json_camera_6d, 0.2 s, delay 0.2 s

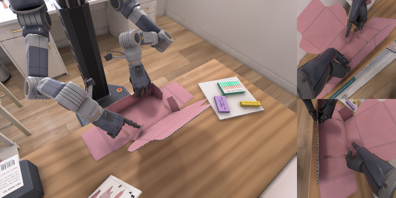R -141 123 672, -16 62 77, 99 11 12, 0, tips 30 83 88, 27 145 95, 6 40 64, -9 37 59, -21 38 54. L -53 -19 774, -5 64 77, -40 -72 57, 0, tips 16 -39 123, 20 -52 125, 5 -49 125, -13 -46 121, -27 -49 109. Base. Camera 639, 2 -63 -77
{"right": {"position": [-0.141, 0.123, 0.672], "rotation": [0.007, -0.776, 0.631, 0.987, 0.106, 0.119], "gripper": 0.000, "thumb": [0.030, 0.083, 0.088], "index": [0.027, 0.145, 0.095], "middle": [0.006, 0.040, 0.064], "ring": [-0.009, 0.037, 0.059], "little": [-0.021, 0.038, 0.054]}, "left": {"position": [-0.053, -0.019, 0.774], "rotation": [-0.914, 0.281, -0.294, -0.403, -0.719, 0.566], "gripper": 0.000, "thumb": [0.016, -0.039, 0.123], "index": [0.020, -0.052, 0.125], "middle": [0.005, -0.049, 0.125], "ring": [-0.013, -0.046, 0.121], "little": [-0.027, -0.049, 0.109]}, "base": [0.000, 0.000, 0.000]}

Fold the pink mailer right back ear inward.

{"right": {"position": [-0.129, 0.131, 0.675], "rotation": [0.007, -0.777, 0.630, 0.987, 0.107, 0.121], "gripper": 0.000, "thumb": [0.030, 0.084, 0.088], "index": [0.026, 0.150, 0.088], "middle": [0.006, 0.040, 0.065], "ring": [-0.009, 0.037, 0.059], "little": [-0.020, 0.038, 0.054]}, "left": {"position": [-0.054, -0.015, 0.781], "rotation": [-0.914, 0.281, -0.293, -0.402, -0.725, 0.559], "gripper": 0.000, "thumb": [0.017, -0.072, 0.106], "index": [0.019, -0.033, 0.116], "middle": [0.005, -0.037, 0.118], "ring": [-0.012, -0.044, 0.120], "little": [-0.027, -0.049, 0.109]}, "base": [0.000, 0.000, 0.000]}
